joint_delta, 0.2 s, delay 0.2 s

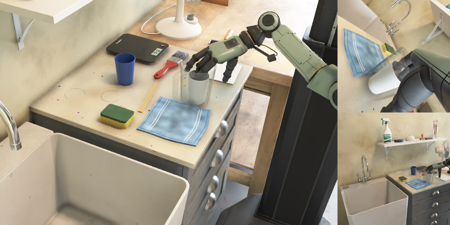R joints 119 -14 123 48 -82 -77, 64 -384 87, 4 -36 -93, 74 -62 28, 96, tips 20 -13 147, 27 122 150, 5 83 154, -16 132 143. Torso joints 776. Camera 1256 -26 867, -73 -31 -60, -42 91 5

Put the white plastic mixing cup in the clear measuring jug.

R496503498498502503501t500500500i501504499m500496499r500500500
